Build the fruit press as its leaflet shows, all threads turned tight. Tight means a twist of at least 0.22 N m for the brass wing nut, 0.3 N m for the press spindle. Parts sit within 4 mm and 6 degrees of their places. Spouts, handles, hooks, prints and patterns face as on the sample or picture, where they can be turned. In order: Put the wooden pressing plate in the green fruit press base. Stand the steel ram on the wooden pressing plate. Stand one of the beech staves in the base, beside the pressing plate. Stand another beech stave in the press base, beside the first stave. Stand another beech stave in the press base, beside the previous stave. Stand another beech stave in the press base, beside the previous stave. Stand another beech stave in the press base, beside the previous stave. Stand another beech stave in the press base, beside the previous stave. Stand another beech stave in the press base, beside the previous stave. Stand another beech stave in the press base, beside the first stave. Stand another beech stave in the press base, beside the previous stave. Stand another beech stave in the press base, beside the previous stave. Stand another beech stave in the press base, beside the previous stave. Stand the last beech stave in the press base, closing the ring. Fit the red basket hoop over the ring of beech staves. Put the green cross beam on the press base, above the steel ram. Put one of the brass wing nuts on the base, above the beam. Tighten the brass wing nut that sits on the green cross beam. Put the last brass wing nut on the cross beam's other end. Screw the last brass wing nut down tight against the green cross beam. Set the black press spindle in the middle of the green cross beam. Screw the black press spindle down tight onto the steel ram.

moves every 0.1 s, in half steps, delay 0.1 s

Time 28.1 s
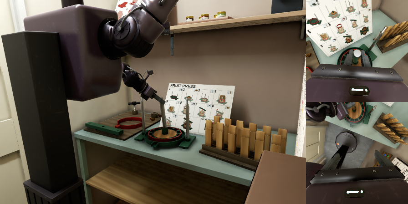C514 R506507478500600500599500487110e537435408 L512571532572566524531500405023e398496548

L508508502497500511500
L511516503497500511500e533496497
L507532500e526508496
L502540499e514520496
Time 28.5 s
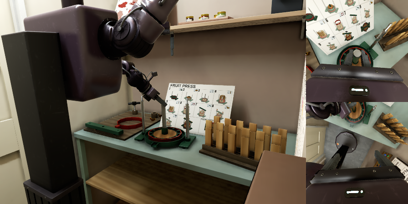C514 R506507478500600500599500487110e537435408 L515576533567571522531500405023e403496547

R496498498 L497526499
hold
hold
L496500498
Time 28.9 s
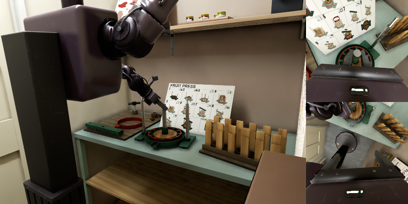C514 R506507478500600500599500487110e537435408 L515579533567571522531500405023e404498547

L497502499499500503511
hold
L496502498
hold
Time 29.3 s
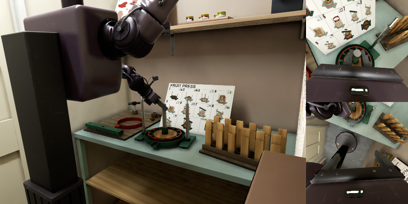C514 R506507478500600500599500487110e537435408 L515579533567571522531500405028e404498547

hold
hold
hold
hold
hold
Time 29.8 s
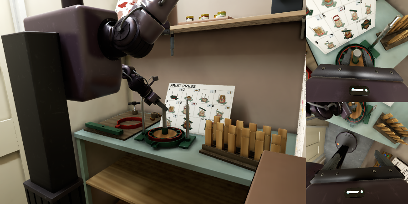C514 R506507478500600500599500487110e537435408 L515580533566571522531500405034e404498547

hold
R495498499
hold
R495498499
hold
